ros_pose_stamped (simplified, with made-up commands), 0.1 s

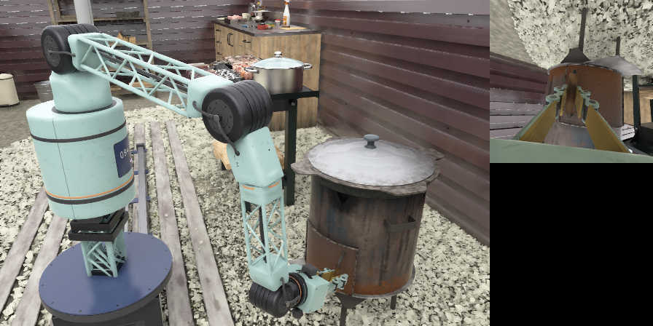R 843 -177 225, 60 70 -39, -75 66 1, 21. Base. Camera 652 -1184 1052, -8 91 -40, 100 8 -2
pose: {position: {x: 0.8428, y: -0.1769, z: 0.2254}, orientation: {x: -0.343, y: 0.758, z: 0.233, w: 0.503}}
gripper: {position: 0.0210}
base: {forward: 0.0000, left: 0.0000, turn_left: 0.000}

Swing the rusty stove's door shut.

pose: {position: {x: 0.8554, y: -0.1726, z: 0.2254}, orientation: {x: -0.340, y: 0.760, z: 0.231, w: 0.504}}
gripper: {position: 0.0160}
base: {forward: 0.0001, left: 0.0000, turn_left: 0.000}
